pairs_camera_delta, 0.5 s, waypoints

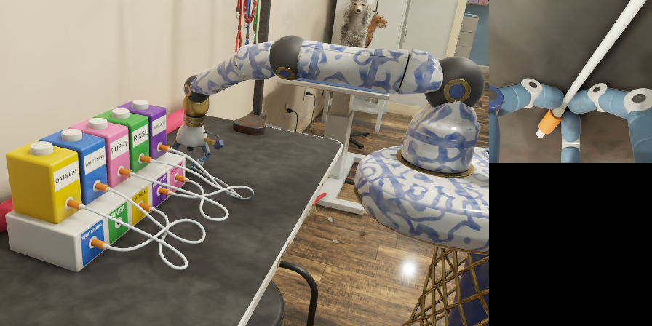R -166 17 1382, -16 86 48, -85 13 -52, 10, tips 0 -16 133, 5 3 133, -14 9 133. Base. Camera 582, 7 -91 -40

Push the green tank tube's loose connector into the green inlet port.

position x=+1 y=+2 z=+3 rotation rx=+0.1 ry=+0.0 rz=-0.1 grip=+5 thumb thumb_x=+0 thumb_y=+24 thumb_z=-18 index index_x=-27 index_y=-16 index_z=-32 middle middle_x=+28 middle_y=-17 middle_z=-27 | base forward=+0 left=+0 turn_left=+0.0
